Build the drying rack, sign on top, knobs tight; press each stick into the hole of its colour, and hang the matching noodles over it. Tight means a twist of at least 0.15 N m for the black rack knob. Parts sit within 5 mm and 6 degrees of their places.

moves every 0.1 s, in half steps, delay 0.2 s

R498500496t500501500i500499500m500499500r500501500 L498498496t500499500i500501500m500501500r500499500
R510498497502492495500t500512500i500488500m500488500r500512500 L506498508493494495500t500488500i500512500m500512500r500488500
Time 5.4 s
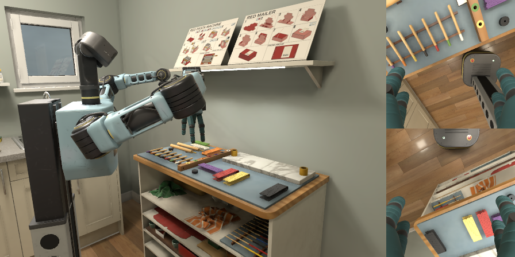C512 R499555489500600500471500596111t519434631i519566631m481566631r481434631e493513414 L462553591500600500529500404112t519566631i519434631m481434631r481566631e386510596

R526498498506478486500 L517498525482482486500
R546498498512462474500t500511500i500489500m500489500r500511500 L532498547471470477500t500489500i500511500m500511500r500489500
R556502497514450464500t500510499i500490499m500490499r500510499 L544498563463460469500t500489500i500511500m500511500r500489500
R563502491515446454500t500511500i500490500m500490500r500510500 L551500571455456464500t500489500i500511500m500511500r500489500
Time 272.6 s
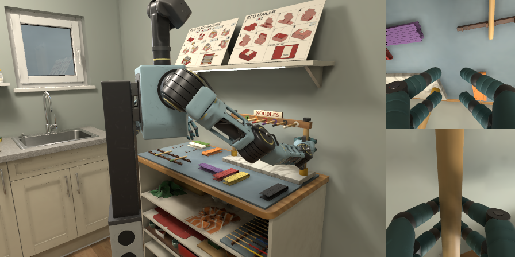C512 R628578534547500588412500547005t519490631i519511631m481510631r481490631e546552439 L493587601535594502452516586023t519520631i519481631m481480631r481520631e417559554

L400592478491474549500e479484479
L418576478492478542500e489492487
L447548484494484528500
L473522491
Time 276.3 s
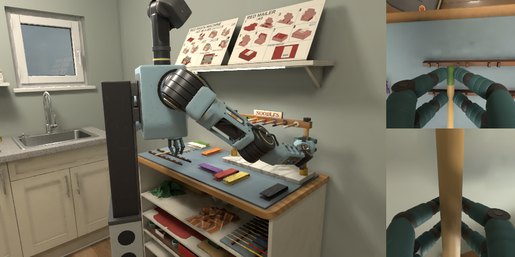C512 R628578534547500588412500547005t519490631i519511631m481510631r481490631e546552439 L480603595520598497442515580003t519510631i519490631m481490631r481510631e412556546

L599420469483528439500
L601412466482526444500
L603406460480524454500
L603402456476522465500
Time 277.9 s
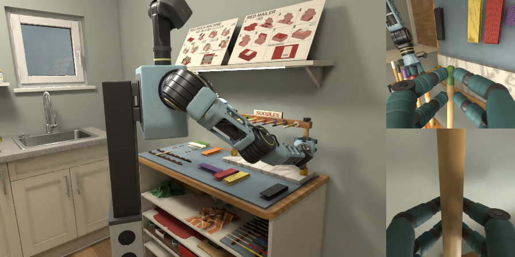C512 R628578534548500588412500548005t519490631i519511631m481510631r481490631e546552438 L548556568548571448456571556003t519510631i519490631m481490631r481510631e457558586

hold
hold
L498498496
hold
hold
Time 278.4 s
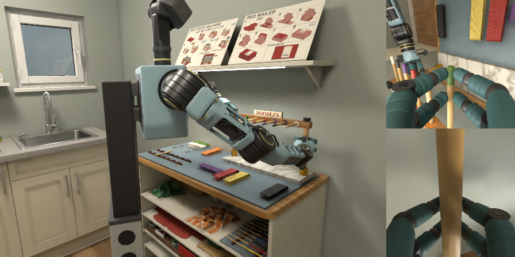C512 R628578534547500588412500547005t519490631i519511631m481510631r481490631e546552438 L550556569548571448455571555003t519510630i519490631m481490631r481510631e459558587

Lt500483491
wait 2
L500494500498498501500
L504492503497498504500
L508490507497498504500
L512492510
L515494513
L518496514
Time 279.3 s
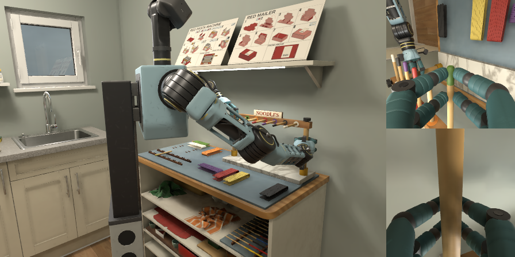C512 R628578534548500588412500548005t519490631i519511631m481510631r481490631e546552438 L551555570547571447454571553003t519510630i519490631m481490631r481510631e461557588

L518496514498500501500
L518496514
L518494514497498504500
L519492515496498506500
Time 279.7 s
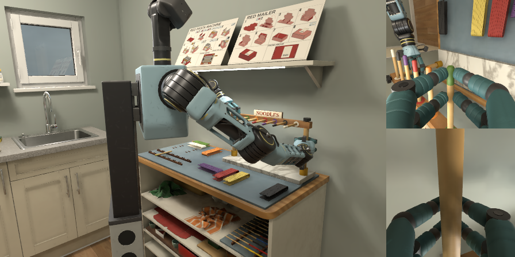C512 R628578534548500588412500548005t519490631i519511631m481510631r481490631e546552438 L554554572547570447453571553003t519510630i519490631m481490631r481510631e464555590

L516494514
Rr500501499 L516496514497500504500
L516498514
L516498514
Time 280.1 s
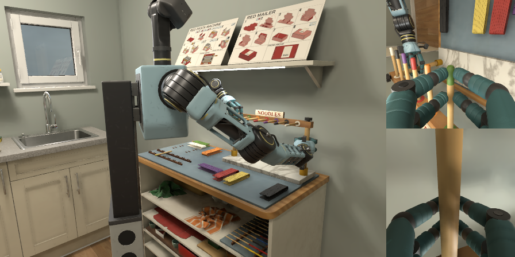C512 R628578534547500588412500547005t519489631i519511631m481510631r481488632e546552439 L557554575545571445451571551003t519510630i519490631m481490631r481510631e468553591

Rt500501500r500503499 L513500513
Rr500504498 L512500512
Rt500503500r500505498 L504502504503498496500
Rr500506498 L493502495504498496500
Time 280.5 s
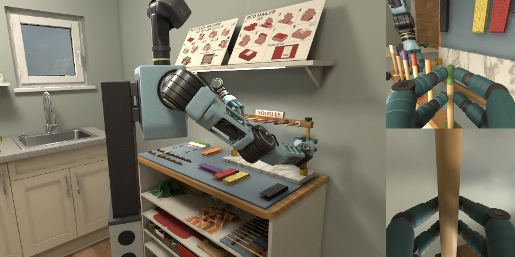C512 R627577533547500588412500547007t519488632i519511631m481511631r481486632e546552439 L559553577544571445451571551003t519510630i519490631m481490631r481510631e470552592

Rt500503499r500506498 L485504487504498494500t499484492i500528482m500527483
Rr500506498 L480504483504500496500
Rr500505498 L481502485
Rt500499500r500501500
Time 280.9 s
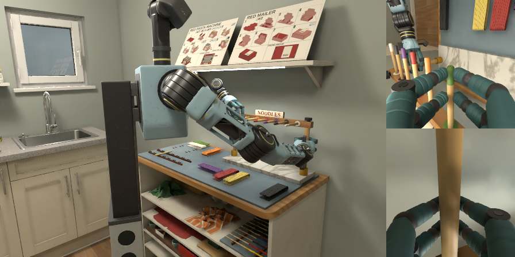C512 R628578534547500588412500547004t519490631i519511631m481510631r481489631e546552439 L558554576546571446452571551003t519510630i519490631m481490631r481510631e467554591

Rr500498501
hold
hold
Lt500487495i500521489m500521489r500479489
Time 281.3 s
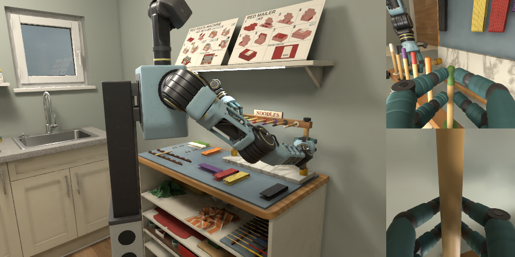C512 R628578534548500588412500548004t519490631i519511631m481510631r481491630e546552438 L556554575547571447452571552003t518510630i519491631m481490631r481510631e466554591

Rr500499500 L498498496t500496498i500507497m500507497r500492497
Lt500501500i500499500m500499500r500501500
Lt500503500i500497500m500497500r500503500
Lt500505500i500495500m500495500r500505500
Lt500508500i500491500m500491500r500509500
Li500493500m500493500
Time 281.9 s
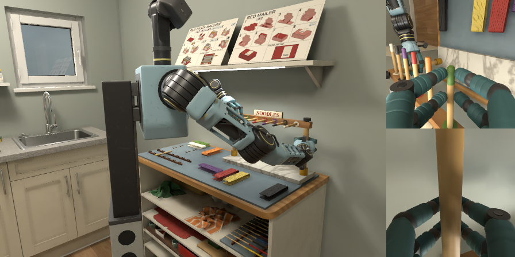C512 R628578534547500588412500547005t519490631i519511631m481510631r481490631e546552438 L556554575547571447452571552010t518513631i519487631m481487631r481513631e466554591

Lt500504500r500505500
hold
hold
L496496500
L488490508504500498500r500499500
